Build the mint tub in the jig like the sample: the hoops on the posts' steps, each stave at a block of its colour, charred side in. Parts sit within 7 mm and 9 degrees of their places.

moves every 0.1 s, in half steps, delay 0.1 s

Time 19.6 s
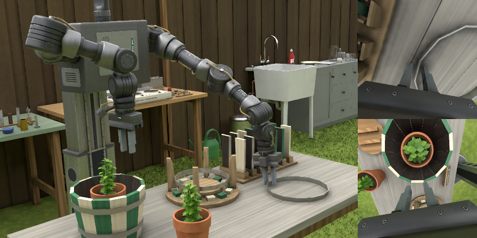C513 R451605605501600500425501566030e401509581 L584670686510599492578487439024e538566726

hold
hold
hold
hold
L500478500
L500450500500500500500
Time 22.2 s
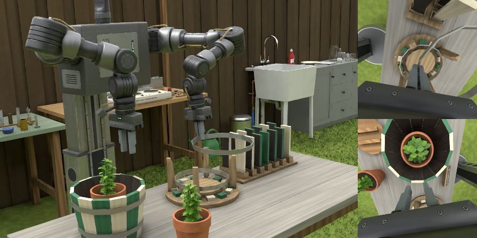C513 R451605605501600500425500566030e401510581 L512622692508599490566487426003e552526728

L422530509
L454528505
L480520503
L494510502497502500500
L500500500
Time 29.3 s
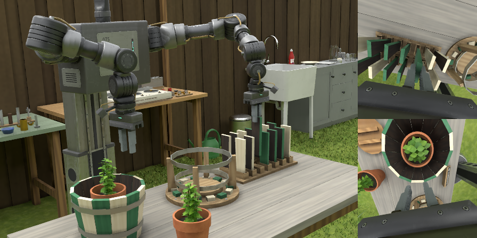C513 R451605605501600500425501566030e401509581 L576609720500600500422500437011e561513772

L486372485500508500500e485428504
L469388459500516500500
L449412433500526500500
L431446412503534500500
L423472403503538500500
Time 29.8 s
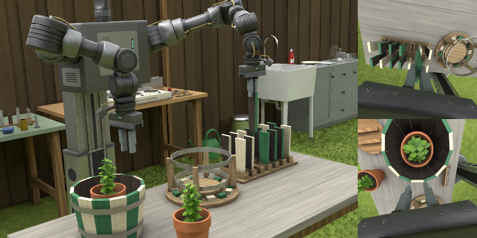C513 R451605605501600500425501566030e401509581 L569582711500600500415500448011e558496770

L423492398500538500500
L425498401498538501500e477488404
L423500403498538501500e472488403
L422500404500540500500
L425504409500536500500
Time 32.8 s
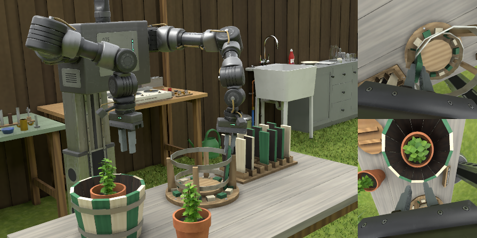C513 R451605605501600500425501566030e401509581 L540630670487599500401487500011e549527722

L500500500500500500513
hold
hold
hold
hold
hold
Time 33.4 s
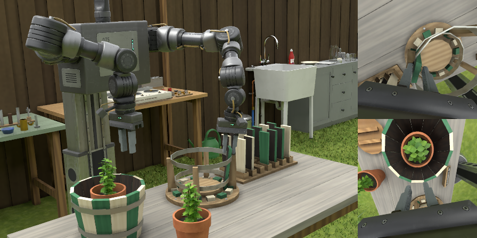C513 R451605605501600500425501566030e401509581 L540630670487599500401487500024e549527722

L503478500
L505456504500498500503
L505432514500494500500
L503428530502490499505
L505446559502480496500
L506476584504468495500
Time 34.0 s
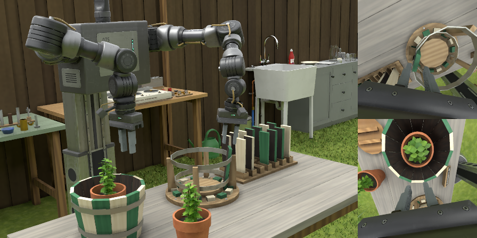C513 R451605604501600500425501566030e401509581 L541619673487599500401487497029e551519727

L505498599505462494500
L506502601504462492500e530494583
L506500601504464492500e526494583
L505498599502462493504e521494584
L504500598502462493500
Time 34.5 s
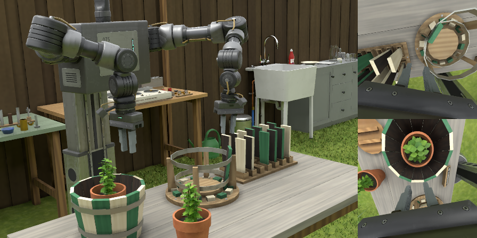C513 R451605605501600500425501566030e401509581 L542616695494600500406494468029e559516747

L505502599502462493500
L505512596502464493500
L505524589501468494500
L502548556502480496500
L500564523
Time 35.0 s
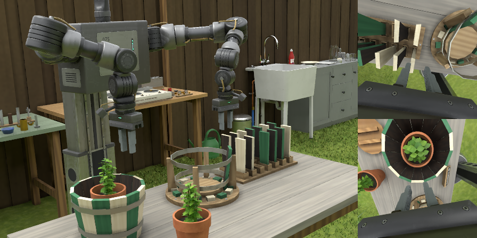C513 R451605605501600500425501566030e401509581 L542618719500600500420499440033e562518767

L500564500
L500552497500500500500
L502530499
hold
hold
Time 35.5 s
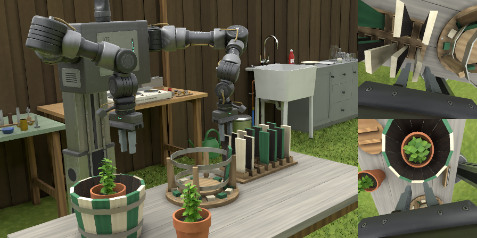C513 R451605604501600500425501566030e401509581 L543631721500600501422500437033e562527768

hold
hold
hold
L500500500500500500467
hold
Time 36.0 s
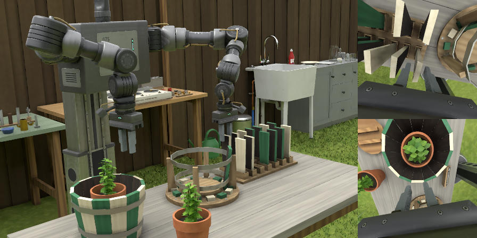C513 R451605605501600500425501566030e401509581 L543631721500600500422500437033e562527768

hold
hold
hold
hold
hold
hold
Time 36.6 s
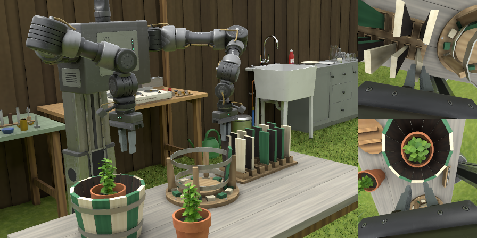C513 R451605605501600500425501566030e401509581 L543631722500600500422500437011e562527768

L500478500e501480502
L500454500e502462503
L499422498
L497404500
L497390492
L495392484500502500500
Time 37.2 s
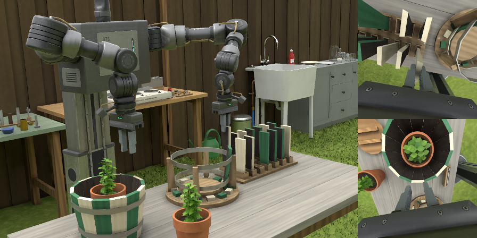C513 R451605605501600500425501566030e401509581 L543618721500600500422500437011e562518770

L491400459500506500500e489428473
L489412436500512500500e486432448
L484424417501514502500
L482432411501514502500
L481434406500514500500
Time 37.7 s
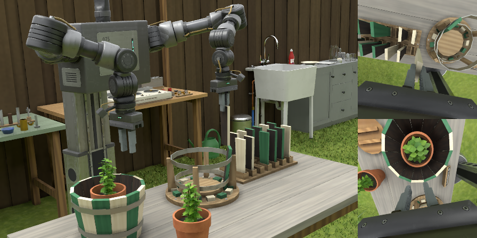C513 R451605605501600500425501566030e401509581 L541596711500600500418500443011e559502763

L483438408499516498500
L480448407500516500500e463448418
L481460412500514500500e457448417
L486488432500510500500e468474434
L493512458499506498500e485502461
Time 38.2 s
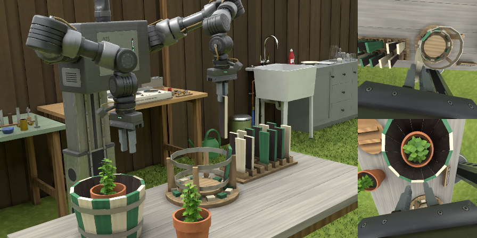C513 R451605605501600500425501566030e401509581 L536582688500600501412500453011e552490742

L497520482
L500508497498502501500
hold
L500498503
hold
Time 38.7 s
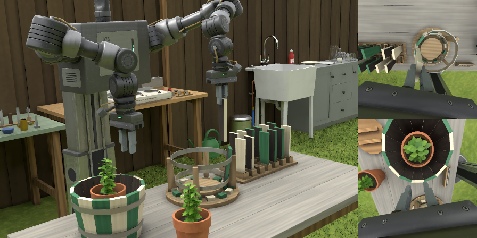C513 R451605605501600500425501566030e401509581 L536584682500600500410500456011e550491737

hold
L503520498498500501500
L507542500498500504500
L510568503496500508500
L509582506494500509500
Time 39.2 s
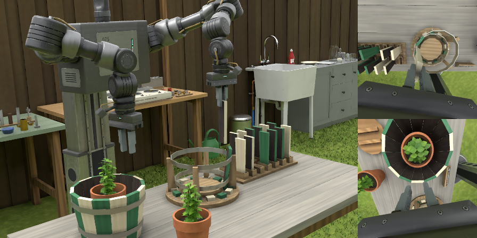C513 R451605605501600500425501566030e401509581 L536587682499600500410499456011e551493737

L508596504494500509500
L504600502494500509500
L501598502496500508500e513570500
L501594502498500507500e509564498
L500582500498500504500e504554492
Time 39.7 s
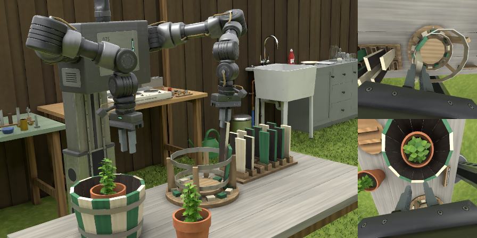C513 R451605605501600500425501566030e401509581 L537610683491599496411490456011e555511738

L497570500498500504500
L497554500
L498544501
L499532498
L497528500
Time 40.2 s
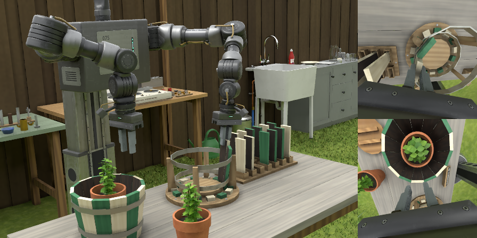C513 R451605605501600500425501566030e401509581 L537626683488599495411487457011e555522736

L497518500
hold
hold
hold
L500502500500500500513
hold
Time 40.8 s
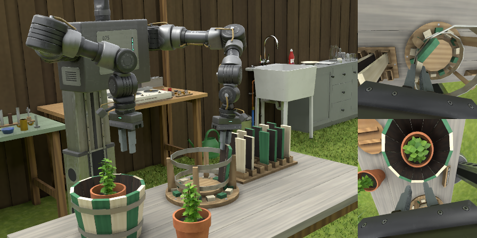C513 R451605605501600500425501566030e401509581 L537630683488599495411487457011e555525735

hold
hold
hold
hold
L502478503
L508456507500500500503
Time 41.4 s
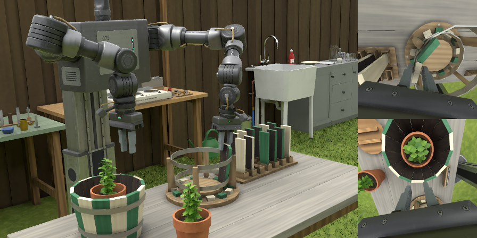C513 R451605605501600500425501566030e401509581 L537630683488599495411487457024e555525735

L517436522500498500500
L525434543500496497504
L543448576502492496500
L557470602504490495500
L567490618506488495500e522482604
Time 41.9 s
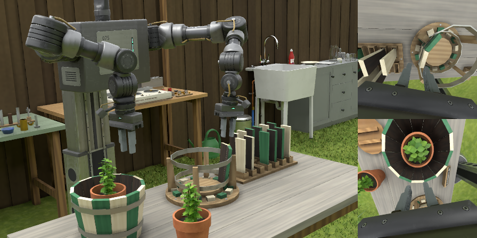C513 R451605604501600500425501566030e401509581 L542617690490599494412489454029e558516746

L570498618505488494503e515486602
L567502615505488494500e511494607
L566500616504488495500e506510616
L566500616504488495500e499516614
L566504616505488494500e494524610
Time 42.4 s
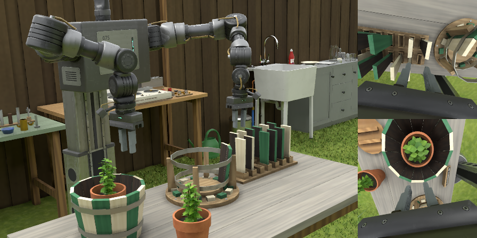C513 R451605605501600500425501566030e401508581 L558616719495600497416494445032e562514772

L565514612504488492500
L559526604505488494503
L538546569
L517560529
L504562505
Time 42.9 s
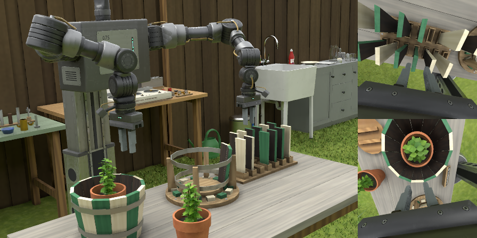C513 R451605605501600500425501566030e401509581 L571621744499600500422500438035e559520794

L500550497499500498500
L499528498
L500510500
hold
hold
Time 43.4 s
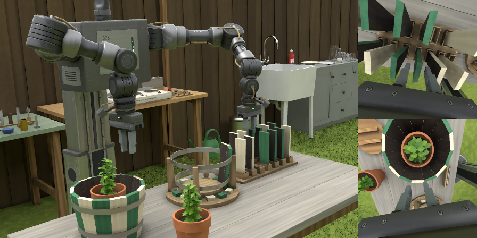C513 R451605605501600500425501566030e401509581 L572631745500600500422500438035e559525792

hold
hold
L500500500500500500465
hold
hold
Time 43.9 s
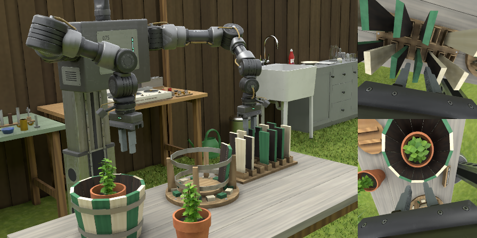C513 R451605605501600500425501566030e401509581 L572631745500600500422500438035e559525792

hold
hold
hold
hold
hold
L500478500
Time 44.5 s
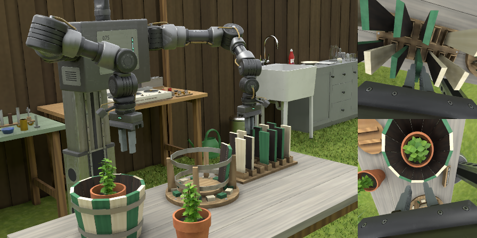C513 R451605605501600500425501566030e401509581 L572631745500600500422500438011e559525792

L500450500
L500416500
L497392500e493444523
L497374500e490436520
L499364498
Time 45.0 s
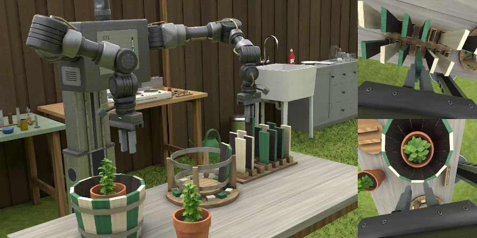C513 R451605605501600500425501566030e401509581 L572614745500600499422500438011e558518796

L491362492501498502500e488432511
L480368477501496502500e490422493
L460390450502494499500e494414462
L437418424502492499500e498420434
L420450405501488502500e502440410
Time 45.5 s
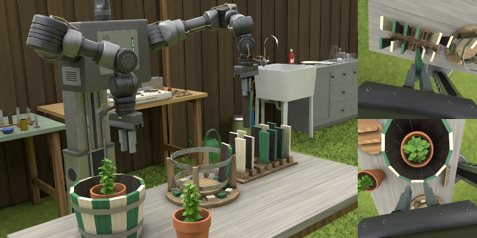C513 R451605605501600500425501566030e401509581 L567585739501600500424500435011e556501797

L413476395501488502500e505462398
L410492392500488500500e505476388
L410498392498488501500e499480380
L412500394498486501500e492484378
L411502397498486501500e484490377
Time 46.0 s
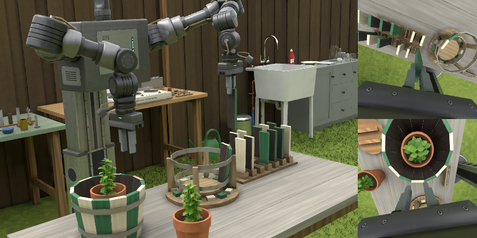C513 R451605605501600500425501566030e401508581 L546580713501600500431501428011e557490772

L415504401498488501500e479494383
L425506411498490501500
L447514437500492500500
L469522463
L486518485
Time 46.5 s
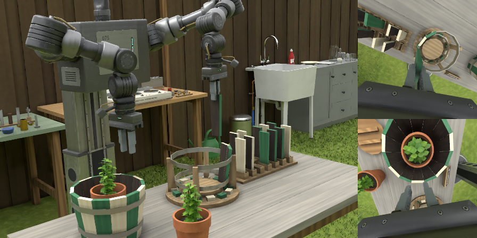C513 R451605604501600500425501566030e401509581 L529582692501600501437501422011e552489745

L498508497498498501500
hold
hold
hold
L501518502498502501500
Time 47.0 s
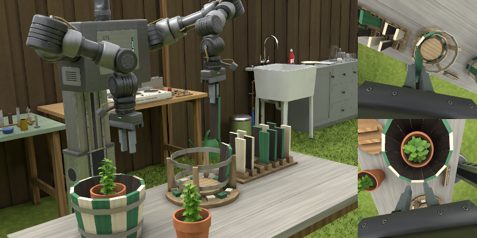C513 R451605605501600500425501566030e401509581 L529584691500600500438500421011e552491742

L505542504495502504500
L506568508493502508500
L508580507490500507500
L505594506490500507500
L504600505492500506500e518574514
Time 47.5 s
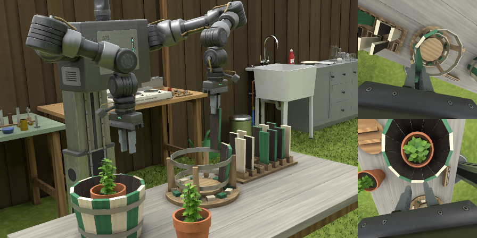C513 R451605605501600500425501566030e401509581 L530597692496600495438494422011e556500745

L500600503494500505500e513572508
L500592500494500505500e508568504
L500580500
L500570500497500502500
L497554500
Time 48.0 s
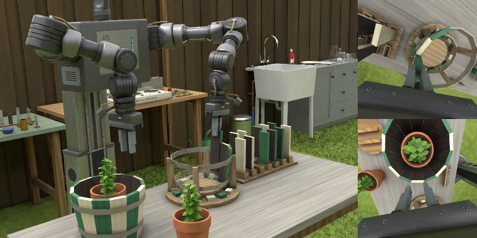C513 R451605605501600500425501566030e401509581 L530620692492599491438488423011e559518746

L499542498
L499532498
L499528498
L497518500
hold
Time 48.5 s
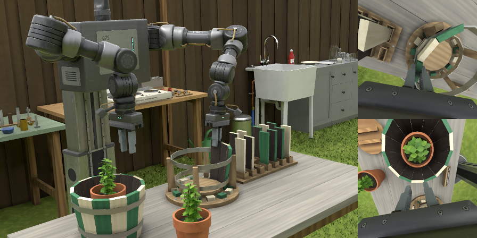C513 R451605605501600500425501566030e401509581 L530629692491599490438487423011e558526745

hold
hold
L500500500
hold
L500500500500500500513
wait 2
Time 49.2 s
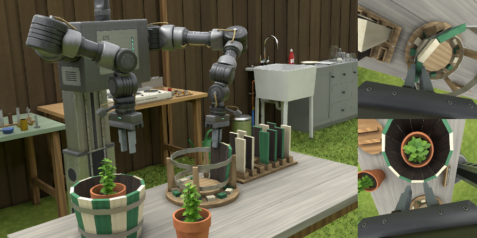C513 R451605605501600500425501566030e401509581 L530630692491599490438487423011e558527745

hold
hold
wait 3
L502480503
L508458507500500500503
L525438516500504497500
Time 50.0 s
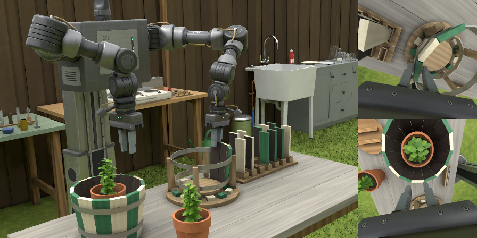C513 R451605605501600500425501566030e401509581 L530628692491599490438487423024e558526745

L546436528502508496506e509442538
L573450540505512494500e510448546
L589472548508516494500e509464548
L600492552510518493500e507478542
L601504554508518491504e506488541
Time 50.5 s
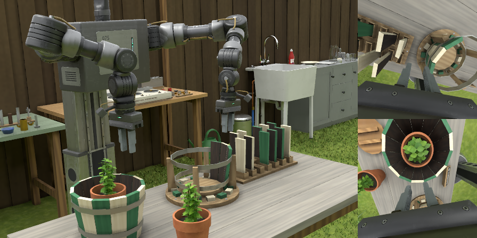C513 R451605605501600500425501566030e401508581 L545616701495600494431492428030e560515754

L600514552508516491500e505498534
L591526547507516492500e506518531
L564546534e505540519
L536560521503506498500
L513560508
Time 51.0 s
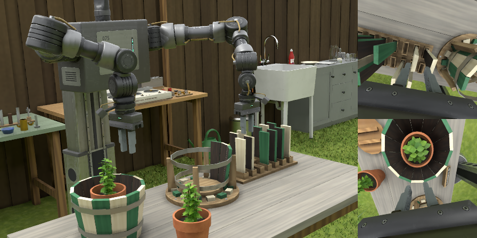C513 R451605605501600500425501566030e401509581 L565623712499600500423499437034e561517762

L503550500
L499530498
hold
hold
hold
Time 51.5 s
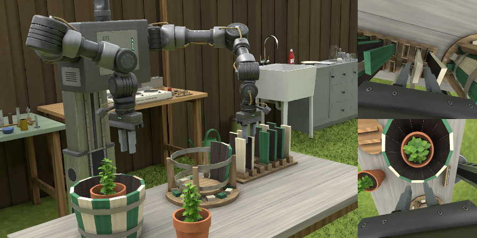C513 R451605605501600500425501566030e401509581 L566631712500600500422500437034e561524761

hold
L499500498500500500466
hold
hold
hold
hold
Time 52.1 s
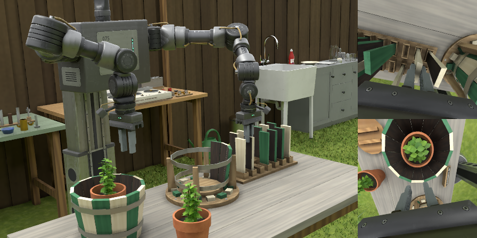C513 R451605605501600500425501566030e401509581 L566631712500600500422500437012e561524760

hold
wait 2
L500474500
L500446500
L500408500
L498384501
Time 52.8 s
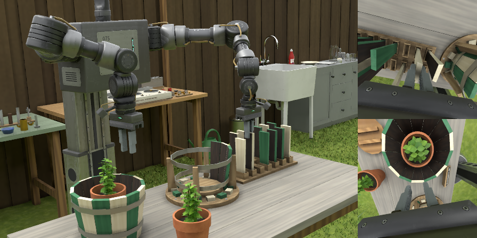C513 R451605605501600500425501566030e401509581 L566625712500600500422500437011e561522762

L500364500
L497358500e490408523
L490360497500496500500
L477370493500490500500
L445410481500478500500
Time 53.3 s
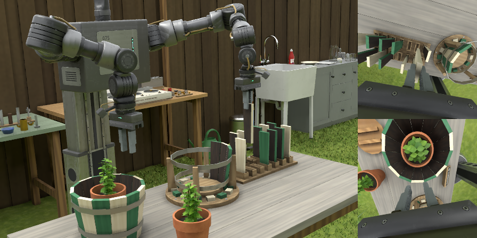C513 R451605605501600500425501566030e401509581 L565593712500600499423500436011e560502768

L415454471503466500500e486454468
L399488466503460500500e487466450
L395496464501458502500e488478444
L395500464498458501500e489492443
L395500467498458501500e486494435
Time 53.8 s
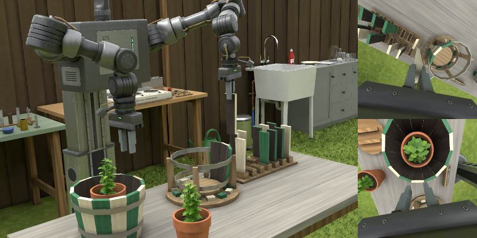C513 R451605605501600500425501566030e401509581 L544584705500600501445501417011e557492761

L397500467500458500500
L400500468501460502500
L415500471501466502500
L439500479498474501500
L466500488498484501500
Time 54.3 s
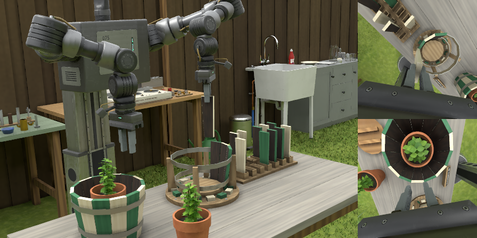C513 R451605605501600500425501566030e401509581 L521584697500600501473501404011e553491744

hold
hold
hold
hold
L498518501497500500500
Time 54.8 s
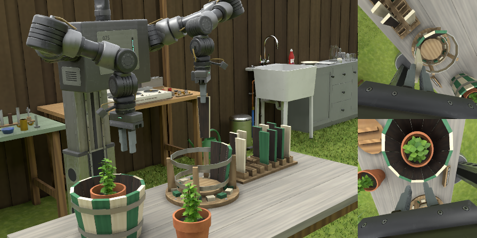C513 R451605605501600500425501566030e401509581 L519584696500600500478500402011e552491741

L501542504494500502500
L502566509490502503500
L504580509490500503500e522564513
L504594509490500503500e521574511
L502600506490500503500e518584511
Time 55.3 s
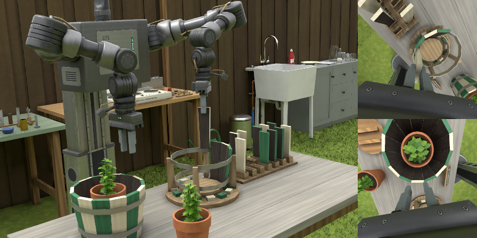C513 R451605605501600500425501566030e401509581 L519597697498600494478494403011e555500743

L500598503490500503500e515590513
L500592503493500500500e511580512
Re500498500 L498582501494500499500e505570504
L500570500496500501500e502556503
L499554498e500548503
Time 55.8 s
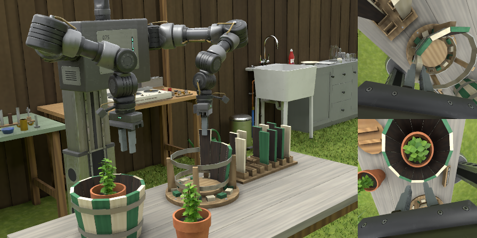C513 R451605605501600500425501566030e401508581 L519620698497599488478487403011e558520745

L499540498e497536500
L499532498e498524497
L499530498e498522497
L500520500
hold
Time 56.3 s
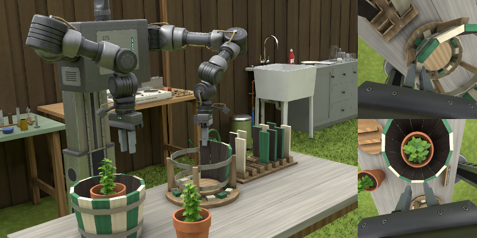C513 R451605605501600500425501566030e401508581 L519630697496599487478486403011e558529745

hold
L500500500499500498513
hold
L500500500500500500500
hold
hold
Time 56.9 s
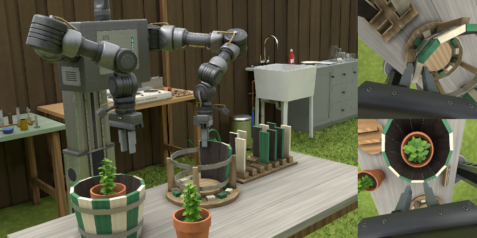C513 R451605605501600500425501566030e401508581 L519630697497599486478486403024e558530745

hold
L501478504
L503454508500500500503
L518432514502504499500
L540430523503510498504
